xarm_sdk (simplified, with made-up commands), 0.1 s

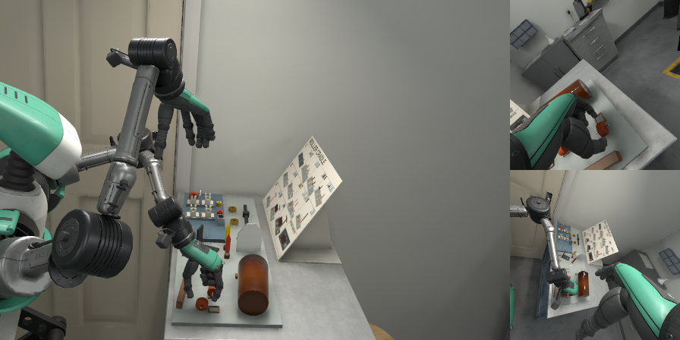R 404 -169 1305, 0 -1 -100, 70 71 -1, 96, tips 15 -12 123, 21 106 124, 4 106 125, -13 107 122, -28 104 102. L 492 -110 911, -2 -6 -100, -95 32 0, 26, tips 15 -18 124, 15 -75 126, 6 -43 74, -10 -40 66, -22 -39 59. Base. Camera 260 -1162 1648, 28 89 -35, 96 -26 10
right.set_servo_cartesian([403.6, -169.0, 1304.9, -179.4, 0.4, 135.6])
right.set_gripper_position(850)
right.move_thumb(14.9, -12.1, 123.1)
right.move_index(21.1, 105.7, 124.2)
right.move_middle(4.0, 106.3, 125.3)
right.move_ring(-12.5, 106.7, 121.6)
right.move_little(-28.1, 104.4, 102.2)
left.set_servo_cartesian([491.7, -110.1, 911.4, 179.9, -3.6, -108.7])
left.set_gripper_position(232)
left.move_thumb(15.4, -18.2, 124.2)
left.move_index(15.3, -75.5, 125.7)
left.move_middle(6.2, -43.4, 73.8)
left.move_ring(-9.7, -39.9, 65.9)
left.move_little(-21.7, -39.1, 59.2)
base.move(0.0, 0.0, 0.0)

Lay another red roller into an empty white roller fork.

right.set_servo_cartesian([403.7, -168.8, 1304.9, -179.4, 0.4, 135.6])
right.move_thumb(14.9, -12.0, 123.1)
left.set_servo_cartesian([492.0, -110.2, 896.0, 180.0, -3.6, -108.8])
left.set_gripper_position(234)
left.move_thumb(15.4, -18.3, 124.3)
left.move_middle(6.6, -43.2, 73.7)
left.move_ring(-9.7, -39.8, 65.8)
left.move_little(-21.5, -39.1, 59.3)
